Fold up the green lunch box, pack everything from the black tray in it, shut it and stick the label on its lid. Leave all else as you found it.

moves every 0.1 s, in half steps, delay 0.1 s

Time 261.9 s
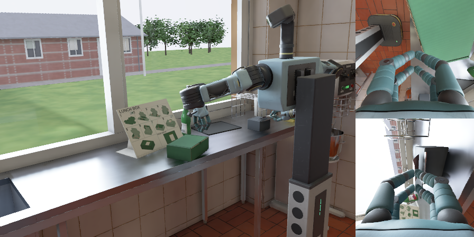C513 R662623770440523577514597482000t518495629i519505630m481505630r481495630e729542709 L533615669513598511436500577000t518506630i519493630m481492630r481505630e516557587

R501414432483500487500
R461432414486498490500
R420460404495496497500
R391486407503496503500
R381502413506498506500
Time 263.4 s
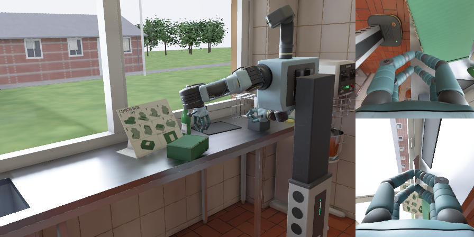C513 R606612720438516577510599488000t518495629i519505630m481505630r481495630e687576726 L533615669513598511436500577000t518506630i519493630m481492630r481505630e516557587

R383504412509498508500t500520488
R390504416508498506500e392572441
R405502428506498506500e413558440
R429502445e442546445
R460500467
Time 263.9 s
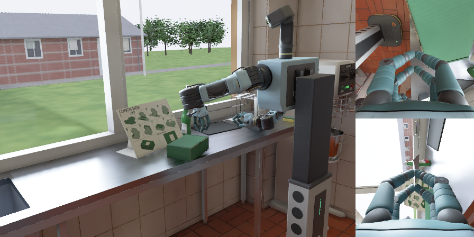C513 R583613704438508578505600494000t518495629i519504630m481505630r481495630e665591715 L533615669513598511436500577000t518506630i519493630m481492630r481505630e516557587

hold
hold
hold
hold
hold
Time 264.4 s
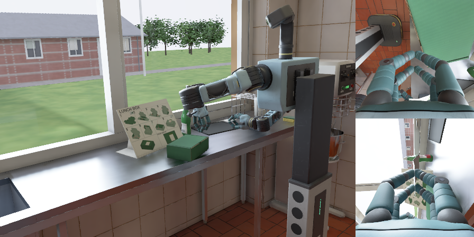C513 R579613701438507578504600494000t518495629i519504630m481505630r481495630e664592713 L533615669513598511436500577000t518506630i519493630m481492630r481505630e516557587

hold
hold
R504500501
Lt500499500
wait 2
Lt500498499
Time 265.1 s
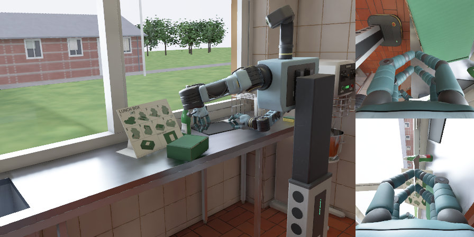C513 R579613701437507578504600494000t518495629i519504630m481505630r481495630e664592713 L533615669513598511436500577000t518507630i519493630m481492630r481505630e516557587

B503502507
B509506521
B517511538
B523516552
B528519562
